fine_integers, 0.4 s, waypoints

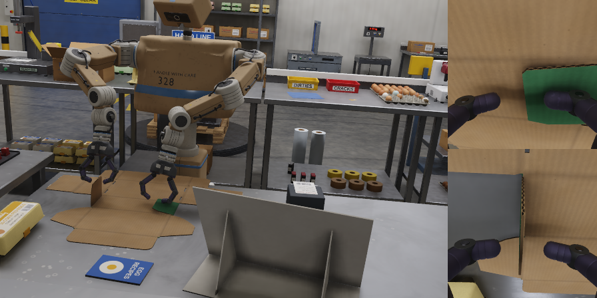R 505 -194 66, 34 2 -94, -4 100 0, 40, tips 0 -28 130, 0 28 131. L 485 9 14, 34 -15 -93, 2 99 -16, 40, tips 0 28 130, 0 -28 131. Base. Camera 1950 437 693, -95 -13 -30, -15 99 6
50528,-19435,6622,-593,27928,117,3953,0,-2844,13018,0,2769,13098,48548,891,1436,-132,27804,-2261,4015,0,2832,12993,0,-2843,13111,0,0,0

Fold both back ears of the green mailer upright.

50560,-19420,6202,-595,27929,107,2643,0,-2195,13023,0,1961,13096,49004,5535,5268,-269,27888,-1223,2643,0,2320,12992,0,-1869,13012,2,6,2
